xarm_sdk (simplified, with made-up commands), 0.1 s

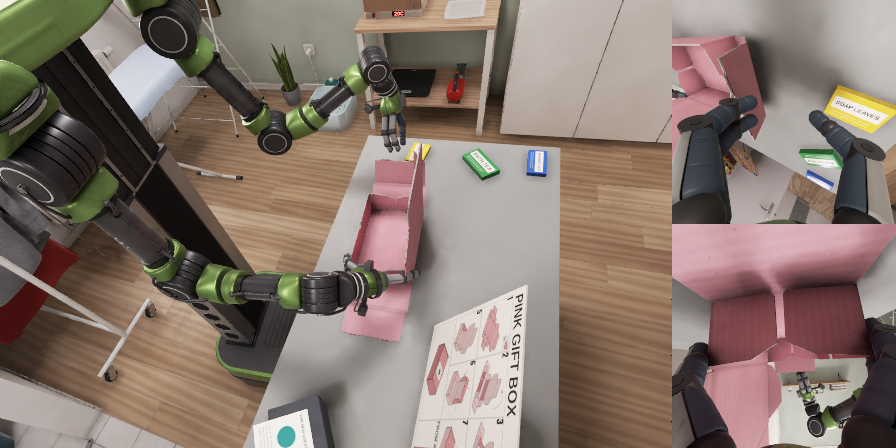R 553 -79 933, 8 74 -66, -99 10 0, 126, tips 0 -89 136, 12 85 139, -12 88 137. L 556 307 994, 17 -50 -85, 22 86 -46, 57, tips 0 37 145, 12 -37 147, -12 -37 147. Base. Camera 709 -564 1769, -28 57 -78, 96 21 -19
right.set_servo_cartesian([552.6, -78.6, 933.2, 179.9, 48.4, -96.1])
right.set_gripper_position(850)
right.move_thumb(0.0, -89.4, 135.8)
right.move_index(11.5, 85.4, 138.6)
right.move_middle(-11.5, 88.3, 136.8)
left.set_servo_cartesian([556.4, 307.3, 993.6, -151.2, 14.9, 173.6])
left.set_gripper_position(382)
left.move_thumb(0.0, 36.8, 145.3)
left.move_index(11.5, -36.9, 146.6)
left.move_middle(-11.5, -37.1, 146.6)
base.move(0.0, 0.0, 0.0)

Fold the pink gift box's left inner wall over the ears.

right.set_servo_cartesian([552.7, -78.3, 932.7, 180.0, 48.5, -96.0])
right.move_thumb(0.0, -87.5, 137.0)
right.move_index(11.5, 84.3, 139.1)
right.move_middle(-11.5, 86.4, 138.8)
left.set_servo_cartesian([561.3, 311.9, 961.8, -149.1, 13.3, 184.6])
left.set_gripper_position(312)
left.move_thumb(0.0, 33.8, 145.3)
left.move_index(11.5, -34.9, 146.6)
left.move_middle(-11.5, -35.1, 146.6)
base.move(0.0, -0.1, 0.0)
